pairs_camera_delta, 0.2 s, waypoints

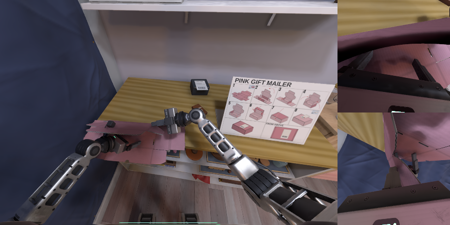R -70 55 546, -90 18 39, 16 98 -10, 0. L -203 129 594, 40 -1 92, 83 44 -36, 110. Base. Head 0 48. Camera 1345, 0 -67 -74

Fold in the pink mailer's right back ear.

R: position x=-2 y=+12 z=+0 rotation rx=+5.3 ry=-1.5 rz=-3.2 | L: position x=+1 y=+12 z=+9 rotation rx=-2.5 ry=-0.1 rz=+0.2 grip=+1 | base forward=+0 left=+0 turn_left=+0.0 | head pan=+0.9 tilt=-0.3
